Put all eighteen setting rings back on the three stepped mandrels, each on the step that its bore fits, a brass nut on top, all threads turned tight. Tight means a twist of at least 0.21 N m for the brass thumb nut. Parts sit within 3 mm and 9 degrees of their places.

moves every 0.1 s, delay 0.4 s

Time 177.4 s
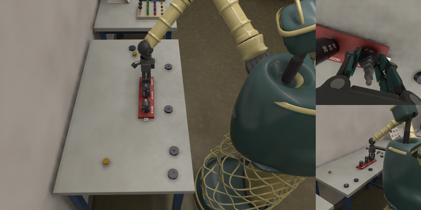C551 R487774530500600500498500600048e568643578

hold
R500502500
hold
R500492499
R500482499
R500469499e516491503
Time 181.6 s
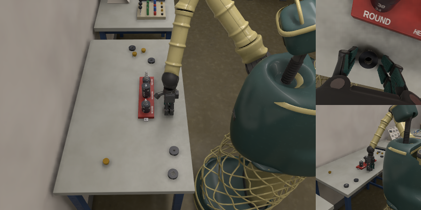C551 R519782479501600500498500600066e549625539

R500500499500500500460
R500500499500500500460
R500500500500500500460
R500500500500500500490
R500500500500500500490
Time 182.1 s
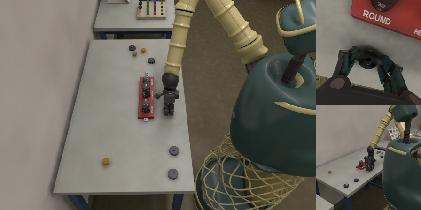C551 R519782479500600500498500600055e549625539

R499494500500500500490
R497485499
R491474499e517494516
R482464498e520495521
R474461498e518497519
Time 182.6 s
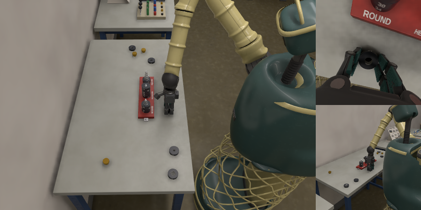C551 R519781479500600500498500600048e550625540

R469462497e513498514
R467464496e508500510
R466464496e505500506
R466468496e501500502
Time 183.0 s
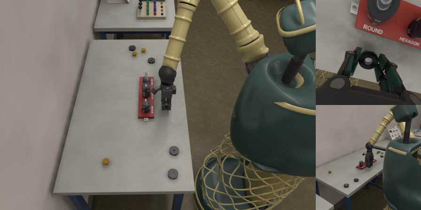C551 R512767479500600500498500600048e557623547

R465473496e496502498
R469485496e492504496
R478501498
R488508499
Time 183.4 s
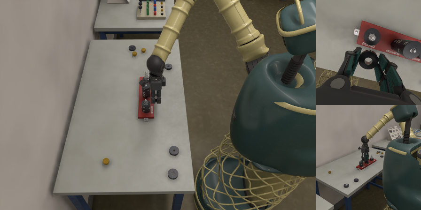C551 R498752477501600500498500600048e559623550

hold
R500500499
hold
hold
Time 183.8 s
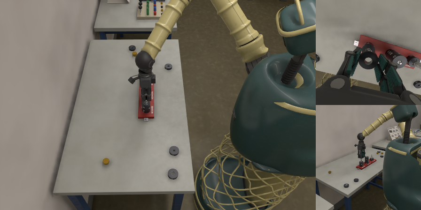C551 R488751476501600500498500600048e555625548

R500509499
R500518498
R500522498e488508496
R500520500e490508498
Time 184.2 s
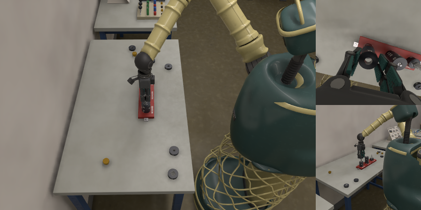C551 R487751476500600500498500600048e555625547

R501515500e493505498
R501510500e495503498
R500508499e496502498
R500507499
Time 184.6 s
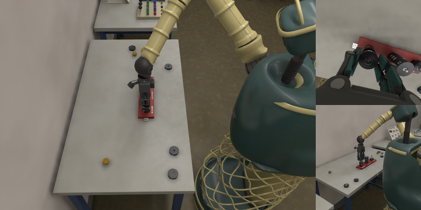C551 R487759476501600500498500600048e550628545

R500504500
hold
hold
R500502500500500500518
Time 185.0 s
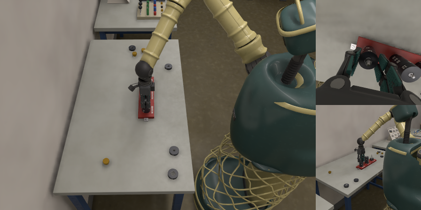C551 R487763476500600500498500600048e548629544

hold
hold
hold
R500493500
R500481500
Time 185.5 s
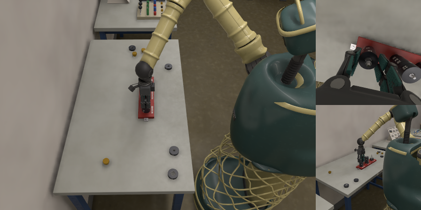C551 R487764476500600500498500600056e548630544

R502470494e514489504
R506464485500501501500e514486499
R510471472500502500500
R514485458500502500500
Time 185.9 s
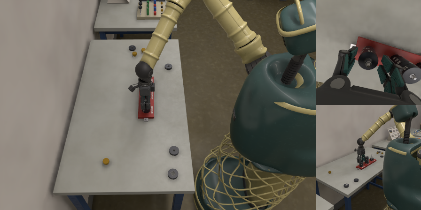C551 R487762476500600500498500600066e550628545

R518499450500503499500e490488463
R519505448500503499500e487491460
R519509450499504500500e487493457
R519512450499504500500e487494455
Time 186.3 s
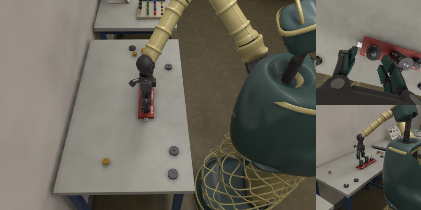C551 R490749467500600500500500600066e553621539

R519513449499504500500e487496454
R518513449499504500500e488498452
R519513449499504500500e489499452
R519512450499504499500e491500451
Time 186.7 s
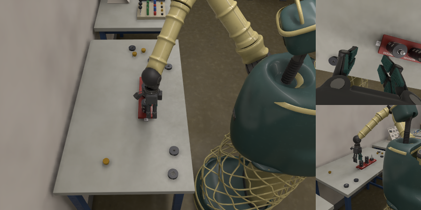C551 R498752446500600501505500600066e548617520

R518512450499504499500e493501450
R518513450500504500500e495503450
R519513449499504500500e496505451
R519513450499504500500e498506451
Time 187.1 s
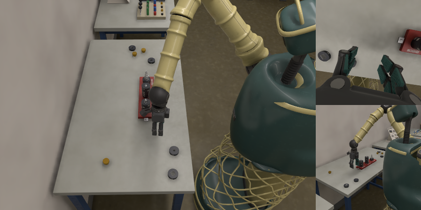C551 R506758424500600500511500599066e543616498

R518513450499503500500e500507452
R519514451499503500500e500509452
R516516458499503500500e500510458
R511519472e498511467
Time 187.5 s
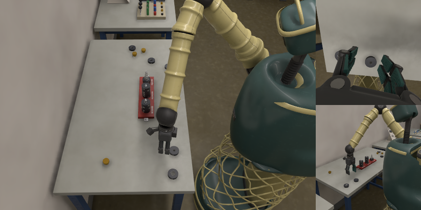C551 R514763402500600501517499598066e541618476

R505517485499501500500e497510480
hold
R500501500
hold
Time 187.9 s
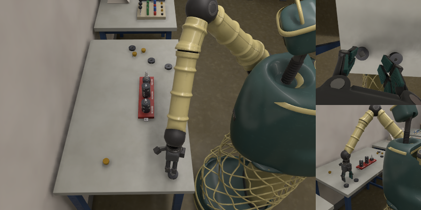C551 R521770383500600501522499598066e541622457

hold
hold
R498510500
R497519500
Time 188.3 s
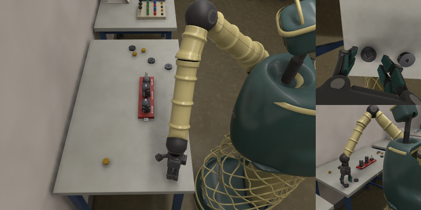C551 R521774381500600500522500597066e541624455

R498522499e488516494
R499517499e485516502
R500510501e490510503
hold
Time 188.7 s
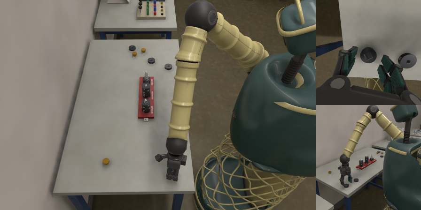C551 R521778381500600500522500598066e540626453

hold
hold
R500500500500500500460
R500500500500500500460
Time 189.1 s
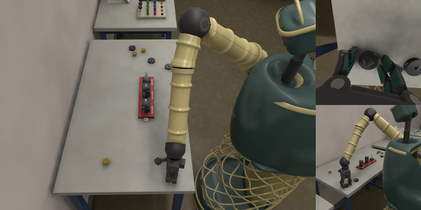C551 R520783381500600500522500598066e535630453

R500499500500500500460
R500499500500500500460
R500498501500500500490
R499489506500500500490
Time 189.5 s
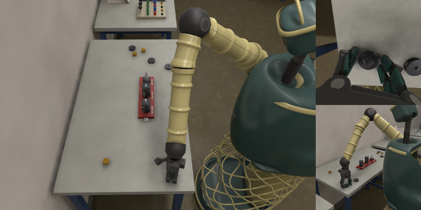C551 R520782381500600500522500598048e535630453

R497478514500500500490
R493475530500499500500e503484537
R489478545e501485548
R487482552500498500500e502487553
R487486554500497500500e503490553
